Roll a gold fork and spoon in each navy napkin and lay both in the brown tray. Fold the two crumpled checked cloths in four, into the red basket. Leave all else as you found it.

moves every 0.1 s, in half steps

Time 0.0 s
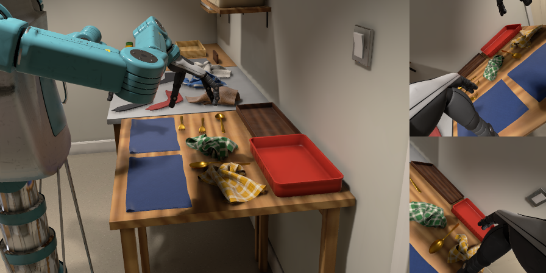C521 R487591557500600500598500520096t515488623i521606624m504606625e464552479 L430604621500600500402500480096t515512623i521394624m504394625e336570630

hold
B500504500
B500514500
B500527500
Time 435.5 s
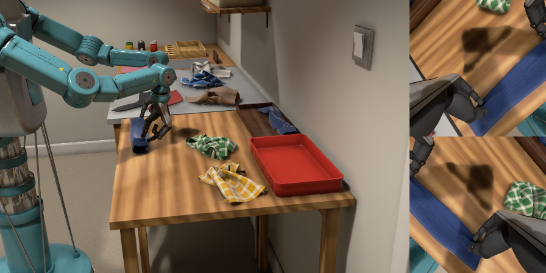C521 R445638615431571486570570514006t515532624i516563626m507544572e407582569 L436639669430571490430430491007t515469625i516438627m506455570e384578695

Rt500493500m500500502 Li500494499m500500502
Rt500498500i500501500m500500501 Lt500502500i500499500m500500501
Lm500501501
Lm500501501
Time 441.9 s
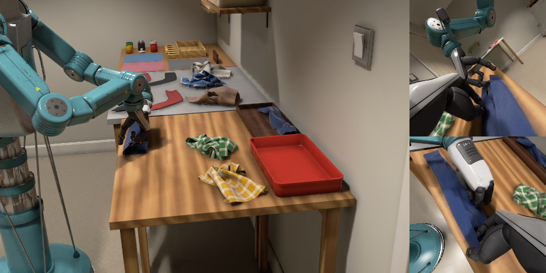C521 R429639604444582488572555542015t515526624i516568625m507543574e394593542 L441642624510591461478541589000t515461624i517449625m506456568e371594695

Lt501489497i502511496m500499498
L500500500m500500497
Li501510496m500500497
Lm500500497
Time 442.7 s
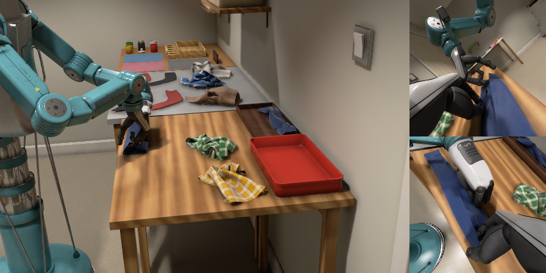C521 R429639603444582488572555542015t515526624i516568625m507543574e393593542 L441643625510591461478541589000t515460624i518450625m506455563e371594694

hold
L500502500t502488496i502511495
hold
L500502500
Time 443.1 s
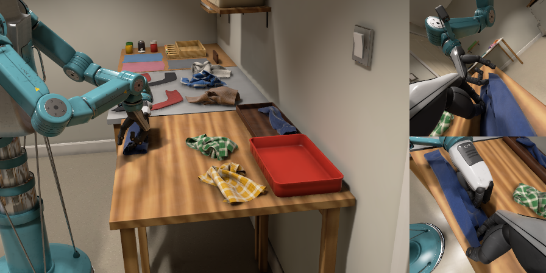C521 R429639603444582488572555542015t515526624i516568625m507543574e393593542 L441643625510591461478541589000t515459624i519450625m506455563e371594694

hold
hold
hold
R502500502t500506500i500495500 L500502500
R504500503
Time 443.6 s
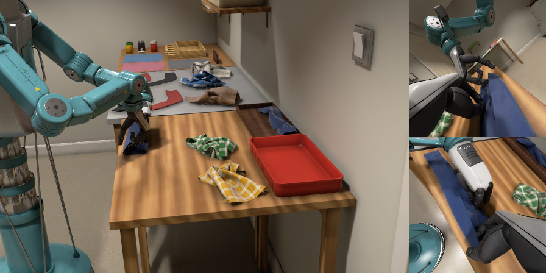C521 R429639604444582488572555542011t515528624i516566626m507543574e394593542 L441644625510591461478541589000t515459624i520450625m506455563e371594694

R504500503
R503500505t500505500i500495500 L500502500
R503500505t500504500i500495500
R504500503t499504500i500495500 L500502500
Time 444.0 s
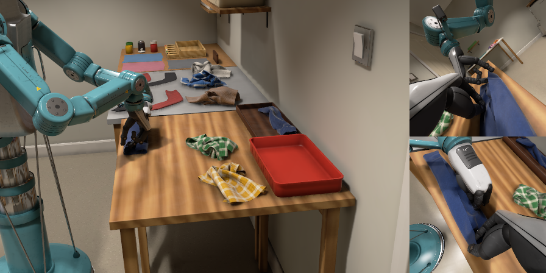C521 R429639604444582488572556542003t516534625i516560626m507543574e394592543 L441644625510591461478541589000t515459624i520450625m506455563e371594694

R504500503t499505500i500495500
R504500503t500505500i501495500 L500504500
Rt500505500i501495500
Rt500505500i501494500 Li499512495
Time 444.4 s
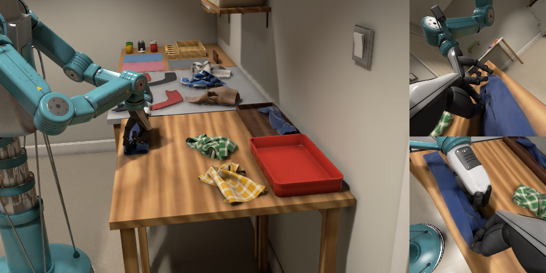C521 R430639605444582488572556542000t515539625i517554626m507543574e394592544 L441644625510591461478541589000t515458624i520449625m506455563e371594694

Rt500505500i500494499
Rt500506500i501494499
Rt500507499i501493498
Rt501506498i501494498
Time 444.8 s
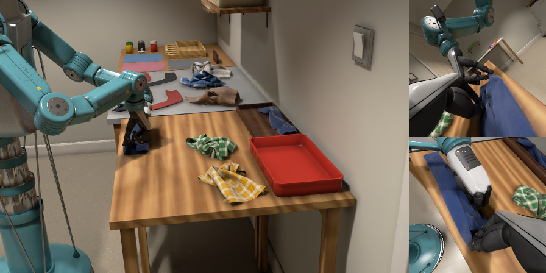C521 R430639605444582488572555542000t515539626i516554626m507543574e394592544 L441644625510591461478541589000t514458624i517449625m506455563e371594694

Rt501511496i502489497m500500498
Rt501515494i502486495m500500497
Ri502486495
Rm500500497
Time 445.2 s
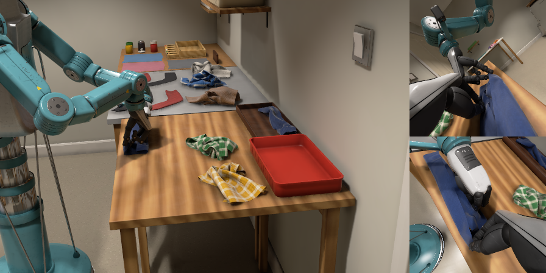C521 R430639605444582488572555542000t515539625i516553626m507543571e394592544 L441644625510591461478541589000t514458624i517449625m506455563e371594694

Rm500500497
Rm500500497
Rm500500497
Rm500500497
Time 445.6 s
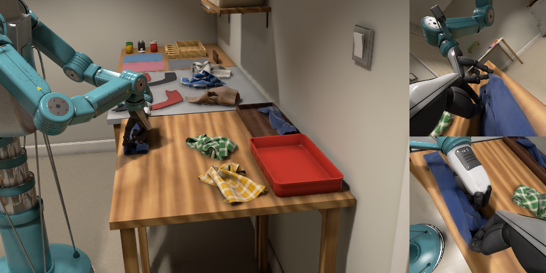C521 R430639605444582488572555542000t515538625i516552626m507543568e394592544 L441644625510591461478541589000t514458624i517449625m506455563e371594694

Rm500500497
Rm500500497
Rm500500497
Rm500501498
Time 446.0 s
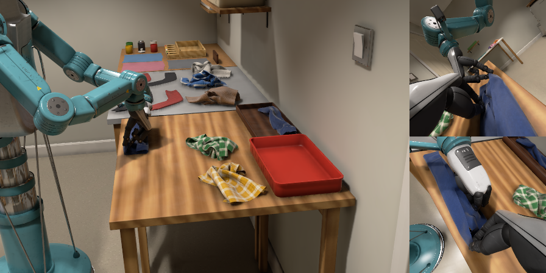C521 R430639605444582488572555542000t515538625i516552626m507544564e394592544 L441644625510591461478541589000t514458624i517449625m506455563e371594694

R502500500
R505498503m500501499
R509494504500502498500m500501499
R512492502501502496500 L502504500
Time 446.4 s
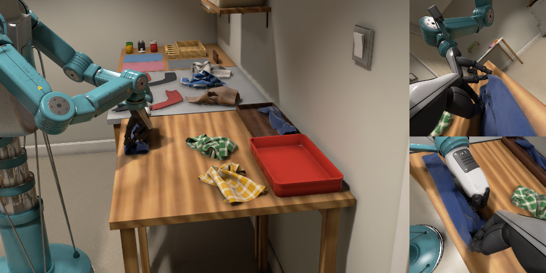C521 R431639605445582488573555541000t515538625i516552626m507545563e395592544 L441644625510591461478541589000t514458624i517449625m506455563e371594694

R514492503499502496500
R514492503498502498500 L500502500
R512492502498504498500
R512492502
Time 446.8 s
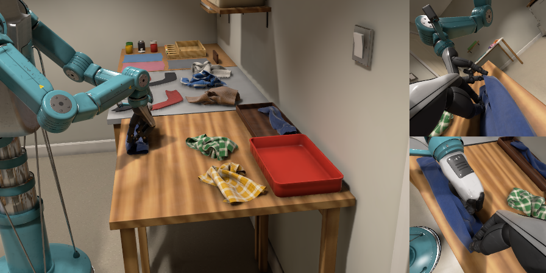C521 R434637606446584489575554539000t515538625i516552626m507545563e396591545 L441644625510591461478541589000t514458624i517449625m506455563e371594694

R514492503501502496500
R514494503499502496500
R512494502498502498500
R513496505498504502500
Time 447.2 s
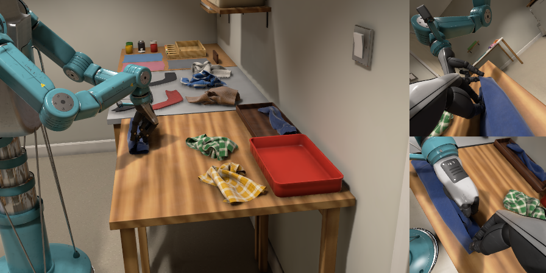C521 R437635606448584489576552538000t515538625i516552626m507545563e398590546 L441644625510591461478541589000t514458624i517449625m506455563e371594694

R515498505497504505500
R515500505497504505500
R514502503497504505500
R514500503495502505500
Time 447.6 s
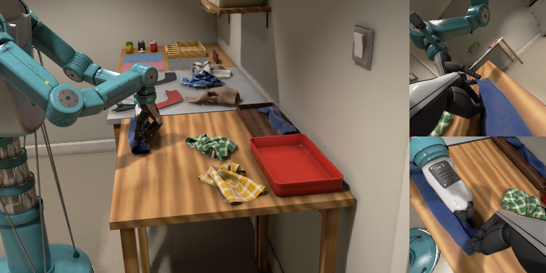C521 R440635607444582488575557534000t515538625i516552626m507545563e400589550 L441644625510591461478541589000t514458624i517449625m506455563e371594694

R516500503495502505500
R515502505497504505500
R515500505497504505500
R510500502497502504500
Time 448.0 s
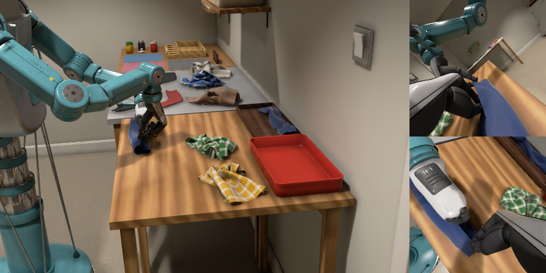C521 R443635608440579487573561530000t515538625i516552626m507545563e403587555 L441644625510591461478541589000t514458624i517449625m506455563e371594694

hold
hold
hold
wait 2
R502502500
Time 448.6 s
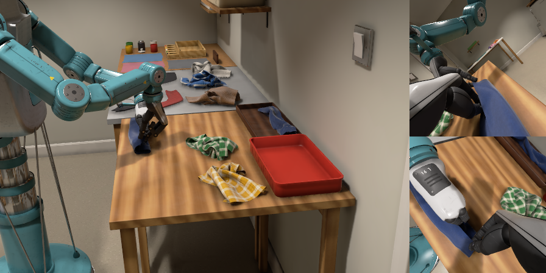C521 R443635608440579487573561530000t515538625i516552626m507545563e403586555 L441644625510591461478541589000t514458624i517449625m506455563e371594694

hold
R502500500
hold
hold
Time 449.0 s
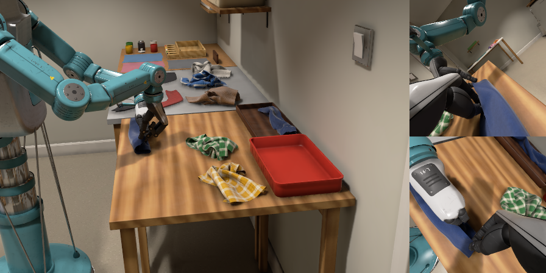C521 R443635608440579487573561530000t515538625i516552626m507545563e403586555 L441644625510591461478541589000t514458624i517449625m506455563e371594694

R506500501499502504500
R512502502497502505500
R514502503497502505500
R514502503497502505500
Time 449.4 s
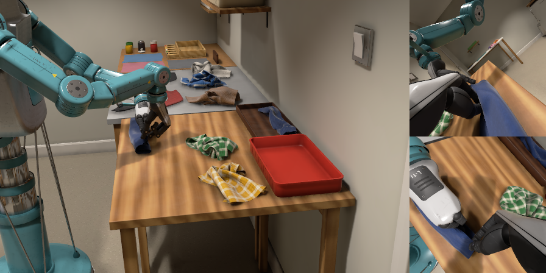C521 R445636609437576487571564528000t515538625i516552626m507545563e405585558 L441644625510591461478541589000t514458624i517449625m506455563e371594694

R514502503497504505500
R516502503497504504500
R515504505495502503500
R514506503495502505500
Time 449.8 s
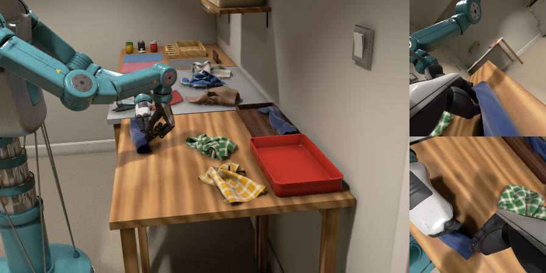C521 R448636609434574486570567525000t515538625i516552626m507545563e407582563 L441644625510591461478541589000t514458624i517449625m506455563e371594694

R511506504497502505500
R512508502497502505500
R514508503497502505500
R512508502497502505500
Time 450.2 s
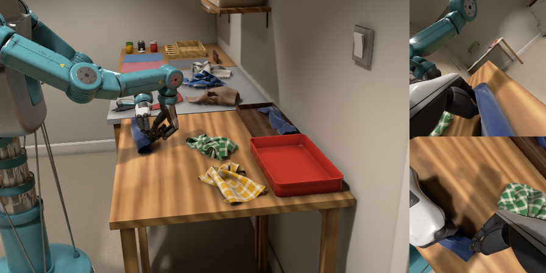C521 R451638610430570486567571522000t515538625i516553626m507545563e410578569 L441644625510591461478541589000t514458624i517449625m506455563e371594694

R508504502
hold
hold
hold
hold
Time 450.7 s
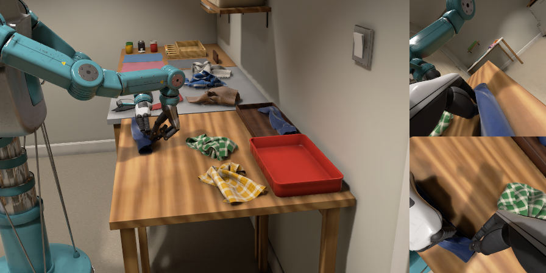C521 R451638610430569485566572521000t515538625i516553626m507545563e410577572 L441644625510591461478541589000t514458624i517449625m506455563e371594694

R498500500 B501500500
R494500499 L496502499 B502500500
R492502498 L492502498 B504500500
R488500498 L486502497 B506500500
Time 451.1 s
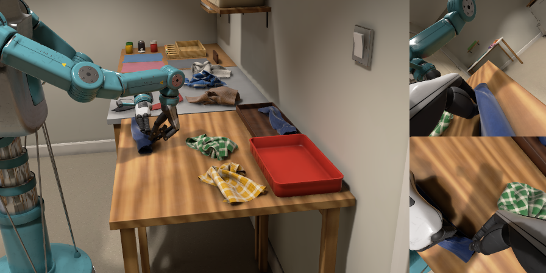C521 R451638610430570485566572521000t515538625i516553626m507545563e411578570 L441644625510591461478541589000t514458624i517449625m506455563e371594694

R484500497 L484502497 B508500500
R480502496 L480502496 B510500500
R478500495 L477502495 B512500500
R475500495 L475502495 B513500500
